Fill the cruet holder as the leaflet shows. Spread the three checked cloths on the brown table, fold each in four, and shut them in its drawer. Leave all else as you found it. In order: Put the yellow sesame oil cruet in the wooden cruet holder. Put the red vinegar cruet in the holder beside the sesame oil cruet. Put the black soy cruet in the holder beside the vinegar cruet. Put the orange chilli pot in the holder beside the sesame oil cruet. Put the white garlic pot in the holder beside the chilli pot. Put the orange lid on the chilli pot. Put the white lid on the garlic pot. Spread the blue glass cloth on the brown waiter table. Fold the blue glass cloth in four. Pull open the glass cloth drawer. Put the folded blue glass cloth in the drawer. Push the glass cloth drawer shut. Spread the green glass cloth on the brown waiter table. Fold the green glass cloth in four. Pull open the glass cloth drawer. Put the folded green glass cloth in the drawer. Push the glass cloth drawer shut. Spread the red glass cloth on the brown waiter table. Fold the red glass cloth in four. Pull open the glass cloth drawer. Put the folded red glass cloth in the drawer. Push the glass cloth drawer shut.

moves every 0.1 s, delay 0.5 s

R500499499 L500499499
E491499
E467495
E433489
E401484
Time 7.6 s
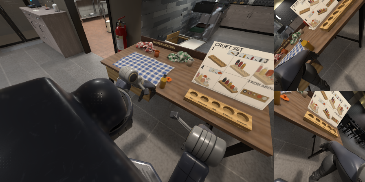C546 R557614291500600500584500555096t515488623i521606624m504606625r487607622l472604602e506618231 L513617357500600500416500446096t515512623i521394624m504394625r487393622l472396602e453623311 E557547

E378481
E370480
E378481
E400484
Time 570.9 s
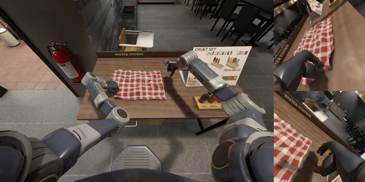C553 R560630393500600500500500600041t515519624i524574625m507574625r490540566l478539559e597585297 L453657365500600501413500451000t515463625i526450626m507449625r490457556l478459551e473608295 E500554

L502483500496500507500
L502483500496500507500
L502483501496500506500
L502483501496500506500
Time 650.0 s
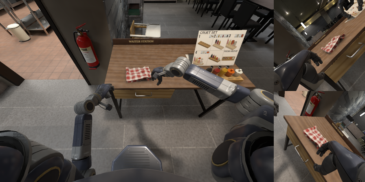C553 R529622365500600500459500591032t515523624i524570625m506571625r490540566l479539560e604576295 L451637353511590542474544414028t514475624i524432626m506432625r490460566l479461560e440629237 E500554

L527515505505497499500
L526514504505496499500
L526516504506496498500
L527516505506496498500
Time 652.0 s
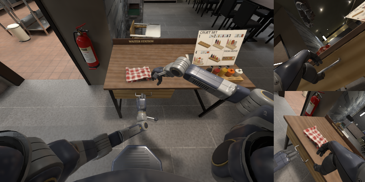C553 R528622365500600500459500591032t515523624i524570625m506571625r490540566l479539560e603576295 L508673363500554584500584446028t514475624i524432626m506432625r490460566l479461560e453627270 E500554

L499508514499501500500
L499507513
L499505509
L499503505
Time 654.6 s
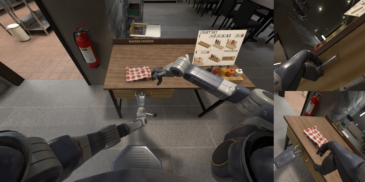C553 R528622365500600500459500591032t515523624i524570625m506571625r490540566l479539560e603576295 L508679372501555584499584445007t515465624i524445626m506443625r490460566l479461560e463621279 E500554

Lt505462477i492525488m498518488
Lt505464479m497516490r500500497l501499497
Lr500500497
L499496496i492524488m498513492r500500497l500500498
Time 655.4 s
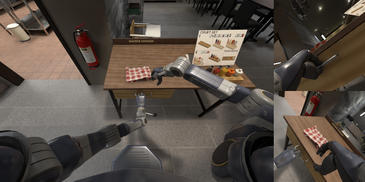C553 R528622365500600500459500591032t515523624i524570625m506571625r490540566l479539560e603576294 L508679373501555584500584445000t516458623i525449626m506452623r490460563l479461557e463621279 E500554

hold
L499496494t504465479r499499498l500499498
L499496491
L499497487t505464478m498514490r499499499
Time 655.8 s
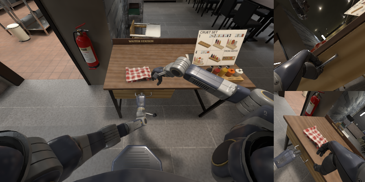C553 R528622365500600500459500591032t515523624i524570625m506571625r490540566l479539560e603576294 L508679373501555584499584445000t516459623i525448626m506452623r491460560l479460554e463621279 E500554

L499497482501500500500
L499497478
L499496476
L499496474
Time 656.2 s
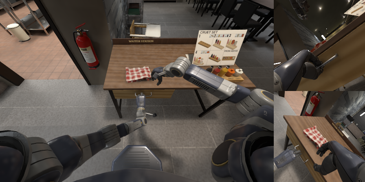C553 R528622365500600500459500591032t515523624i524570625m506571625r490540566l479539560e603576294 L508679372501555583500583445000t516459623i525448626m506452623r490459557l479459552e462621279 E500554

L499497472
L499497471
L499497470
L499497470
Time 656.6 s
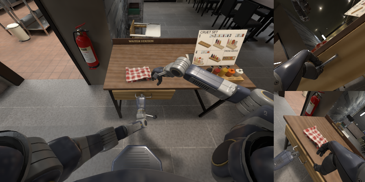C554 R528622364500600500459500591032t515523624i524570625m506571625r490540566l479539560e603576294 L508679368501555584500584445000t516458623i525448626m506452623r490458556l478458551e459623275 E500554

L499497470
L499497470
L499497470
L499497470
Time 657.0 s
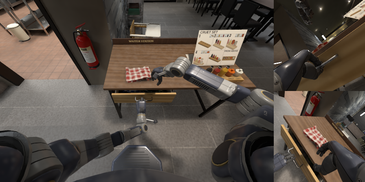C554 R528622364500600500459500591032t515523624i524570625m506571625r490540566l479539560e603576294 L508679359500555584500584445000t516458623i525448626m506452623r490458556l478458551e454626269 E500554

L499497470
L499497470
L499497470
L498497470
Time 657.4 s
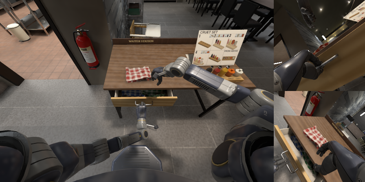C554 R528622365500600500459500591032t515523624i524570625m506571625r490540566l479539560e603576294 L508679350500555584500584445000t516458623i525448626m506452623r490458556l478458551e450628264 E500554

L498497470
L499497470
L498497469
L498497469
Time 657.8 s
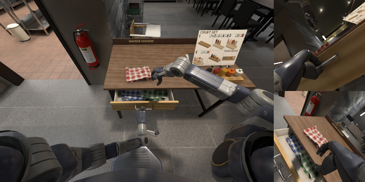C553 R528622365500600500459500591032t515523624i524570625m506571625r490540566l479539560e603576294 L508679341500555584500584445000t516458623i525448626m506452623r490458556l478458551e448629260 E500554

L498497470
L498497470
L498497470
L498497470
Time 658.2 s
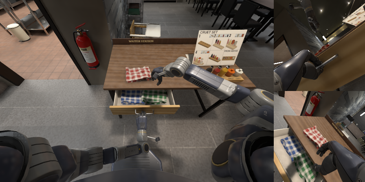C553 R528622365500600500459500591032t515523624i524570625m506571625r490540566l479539560e603576294 L508679330500555584500584445000t516458623i525448626m506452623r490458556l478458551e445630256 E500554

L498497470
L498497470
L498497469
L498497469
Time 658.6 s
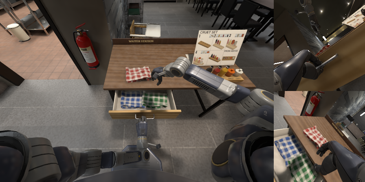C553 R528622365500600500459500591032t515523624i524570625m506571625r490540566l479539560e603576294 L508679320500555584500584445000t516458623i525448626m506452623r490458556l478458551e444630255 E500554

L498497470
L498497470
L498497470
L497497472
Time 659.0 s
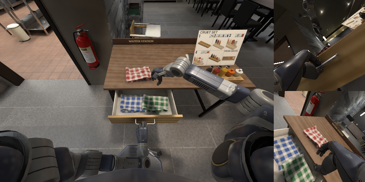C553 R528622365500600500459500591032t515523624i524570625m506571625r490540566l479539560e603576295 L508679311500555584500584445000t516458623i525448626m506452623r490458556l478458551e443630254 E500554

L497497475
L497497479
L497497481
L497497484
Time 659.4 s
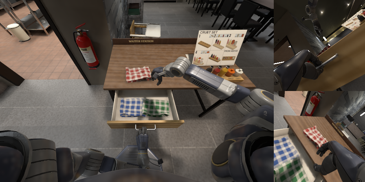C553 R528622365500600500459500591032t515523624i524570625m506571625r490540566l479539560e603576295 L508679301500555584500584445000t516458623i525448626m506452623r490458556l478458551e445630255 E500554

L497497486
hold
hold
hold
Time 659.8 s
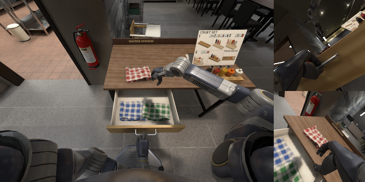C553 R528622365500600500459500591032t515523624i524570625m506571625r490540566l479539560e603576295 L508679294500555584500584445000t516458623i525448626m506452623r490458556l478458551e448630255 E500554

L499499499500500500500
hold
L499499497
Li492523488m498512492r500499500
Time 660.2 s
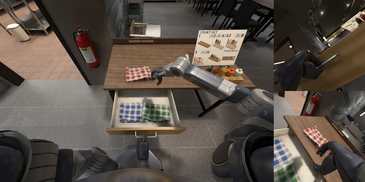C553 R528622365500600500459500591032t515523624i524570625m506571625r490540566l479539560e603576295 L508679290500555584500584445000t516458623i525448626m506452623r490458556l478458551e449630256 E500554

L499500499500500500500
hold
hold
hold
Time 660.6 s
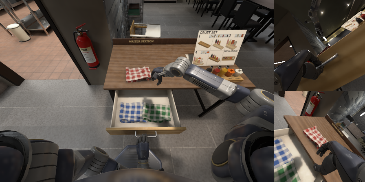C553 R528622365500600500459500591032t515523624i524570625m506571625r490540566l479539560e603576295 L508680291500555584500584445000t516458623i524449626m506454622r490458556l478458551e449630256 E500554

L499500499500500500500
Lt505466478
Li492522489
Lt505467479
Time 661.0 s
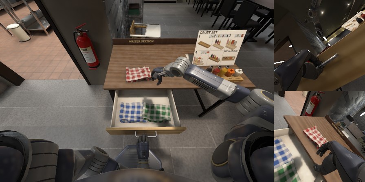C553 R528622365500600500459500591032t515523624i524570625m506571625r490540566l479539560e603576295 L508680292500555584501584445000t517457622i525450626m506455622r490457556l478458551e449630256 E500554

Lt504468480m498508494
Lt504469481
Lt504470481m498507495
Lt501484492i496511496m499503498
Lt500502499i501499500m498499500
Lt500503499i501498500m499497500
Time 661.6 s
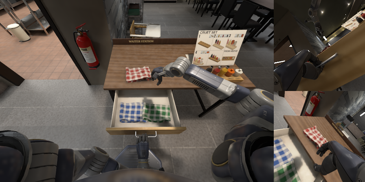C553 R528622365500600500459500591032t515523624i524570625m506571625r490540566l479539560e603576295 L508680292500555583501583445000t517455621i525449626m505458620r490457556l478458551e450630256 E500554

L500498497t500504499i500497500m499495500
Lt500504500i499496500m500495501
Lt499509501i499490499m501488503r500501502l500501501
Lt498519503i500481498m501477504r500502504l501503503
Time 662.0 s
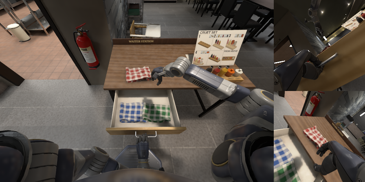C553 R528622365500600500459500591032t515523624i524570625m506571625r490540566l479539560e603576295 L508680292500555583501583445000t518456621i525447626m506458620r490457556l478458551e450630256 E500554

Li499481497m501479503r500501503l501502505
Lt499509502i499490499m501487502r500501506
Ll500500502
Li500502501m500498501r500501505l500499503
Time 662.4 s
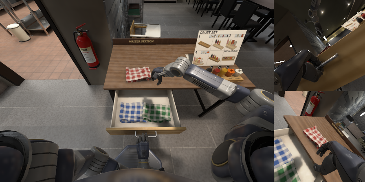C553 R528622365500600500459500591032t515523624i524570625m506571625r490540566l479539560e603576295 L508680292500555583501583445000t517462621i525445627m505452621r490457556l478458551e450630256 E500554

Lr500500502
Lt499500500i500501500r500500502l500500502
hold
hold
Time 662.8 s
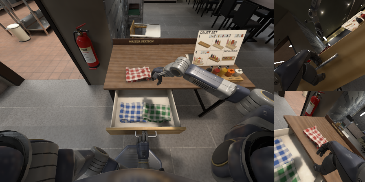C553 R528622365500600500459500591032t515523624i524570625m506571625r490540566l479539560e603576296 L508680292500555583500583445036t516479624i524426625m506429625r490459562l479461556e449630257 E500554

Ll501500501
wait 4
R499500500t500492500i500509500m500508500 L499496490501501500500t500505500i500495500m500495500
R498500502t500489500i500511500m500511500 L498491482501501501500
R498500504 L497487481i500496500
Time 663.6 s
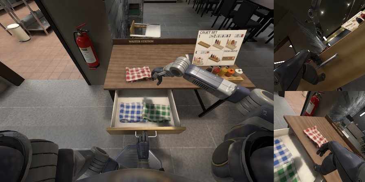C553 R528622365500600500459500591032t515523624i524570625m506571625r490540566l479539560e603576296 L508680292500555584500584445035t515478624i524428625m506428625r490460566l479461559e449630257 E500554

R497501505500499500500 L497484484499501500500
R496502506 L497478491497502500500
R496502507500499500500 L497471497495503500500
R497501507 L496468501494503500500
R497501507500499500500 L495470503494504500500
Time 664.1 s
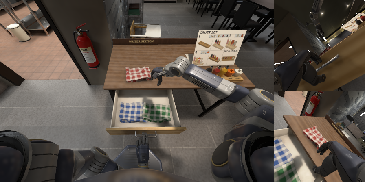C553 R528622366500600500459500591050t515515625i524579625m506579625r490540566l479539560e603576296 L508677287501554584499584446044t515483624i524424625m506423625r490460566l479461559e449630256 E500554

R497502507 L493474505493504501500
R497502508501499500500 L492477508491505501500
R497502508 L492478510490505501500
R497502507500499500500 L492479510491505501500
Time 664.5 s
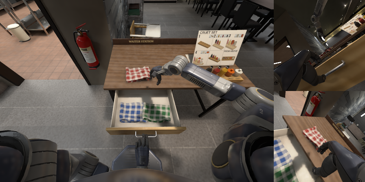C553 R527624370500600500458500591054t515512624i524581625m506582625r490540566l479539560e601576298 L507667284503560580497580440045t515483624i524423625m506423625r490460566l479461559e439630253 E500554

R497501507 L492479510491505501500
R497501508500499500500 L491480511490505501500
R497502508 L491482514491505501500
R497502507500499500500 L491484517492504501500
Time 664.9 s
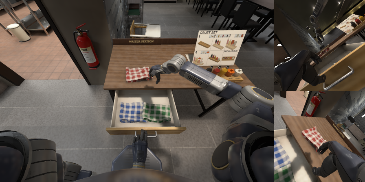C553 R526625373500600500456499590054t515512624i524581625m506582625r490540566l479539560e599577300 L504656287507570571491571431045t515483624i524423625m506423625r490460566l479461559e423627244 E500554

R497502507e495496506 L490487522494503501500
R497502507501499500500 L489491527495502501500
R498502507 L488493529495501501500
R497502507500499500500 L488492530495501501500e503500496
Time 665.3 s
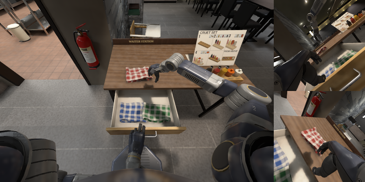C553 R525626377500600500455500589054t515512624i524581625m506582625r490540566l479539560e597577302 L501647291510580559484560421045t515483624i524423625m506423625r490460566l479461559e413623238 E500554

R497501508 L488492530495502501500
R497501508500499500500 L489492529495502501500
R497502507 L489492529495501501500
R498502507500499500500 L489492529495501501500
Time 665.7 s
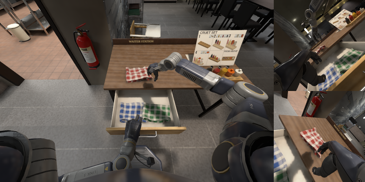C553 R524627380500600500454500589054t515512624i524581625m506582625r490540566l479539560e595576304 L497643300511585551480552417045t515483624i524423625m506423625r490460566l479461559e410620233 E500554

R498502507 L488492530495502501500
R497502507501499500500 L489492529495502501500
R497502507 L489492529495502501500
R497501507500499500500 L489493529495502502500
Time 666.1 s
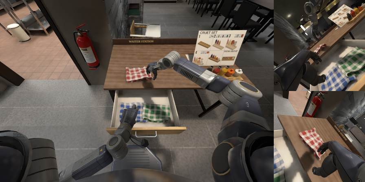C553 R523628384500600500453500588054t515512624i524581625m506582625r490540566l479539560e592576306 L492640314511589544477545414045t515483624i524423625m506423625r490460566l479461559e412621231 E500554

R498501508 L490494530495501502500
R498502508500499500500 L492495530495501501500
R497502507 L494496531495501501500
R497502507 L495497531496500502500
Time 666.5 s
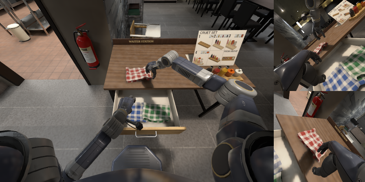C553 R522629388500600500451500587054t515512624i524581625m506582625r490540566l479539560e589577308 L487636329510593535474537411045t515483624i524423625m506423625r490460566l479461559e422625234 E500554

R497502507500499500500 L497498532496500502500
R497502507 L497499532495500502500
R497502506501499500500 L497499532495500501500
R497503506 L497499532496500501500e529490534
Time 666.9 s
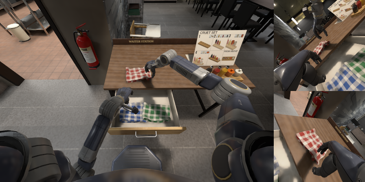C553 R521630392500600500450500587054t515512624i524581625m506582625r490540566l479539560e586577310 L483634342509596527472529408045t515483624i524423625m506423625r490460566l479461559e437630242 E500554

R498504506500499500500 L497499532496500502500
R497504505 L498499532495500502500
R497504505 L497499532496500502500
R497505504 L497499532496500502500
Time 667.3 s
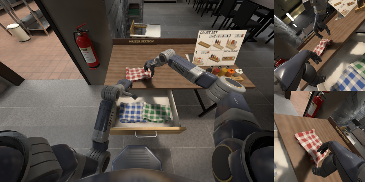C553 R520632395500600500449500586054t515512624i524581625m506582625r490540566l479539560e583577312 L481634357506598520471521407045t515483624i524423625m506423625r490460566l479461559e452629256 E500554

R497506504 L497499532496499501500
R497506504 L497498532496499501500
R497506503 L497499532496500502500
R497506503 L497500530496500502500
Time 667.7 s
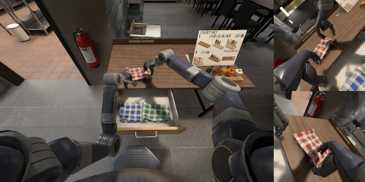C553 R519634398500600500448500585054t515512624i524581625m506582625r490540566l479539560e580578313 L481634371504599512470513405045t515483624i524423625m506423625r490460566l479461559e463624272 E500554

R497505503 L498505523497500501500
R498504502 L498510515
R499503501 L499511508
R499501500 L500507504
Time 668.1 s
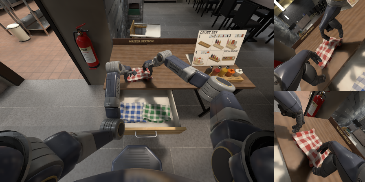C553 R518637401500600500448500585054t515512624i524581625m506582625r490540566l479539560e576579314 L480634385502600505470505405045t515483624i524423625m506423625r490460566l479461559e468616286 E500554

L500503501
hold
hold
hold
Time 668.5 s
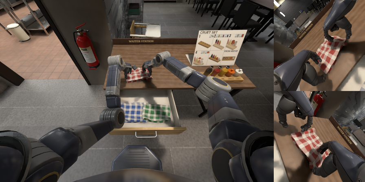C553 R517639402500600500448500585054t515512624i524581625m506582625r490540566l479539560e574580315 L479637395500600500470500405045t515483624i524423625m506423625r490460566l479461559e468609296 E500554

R499502499 L500502499
R499505499e496499502 L500505500
R499508499 L501509502
R499510500 L501512503499499500500
R499514500 L501514503
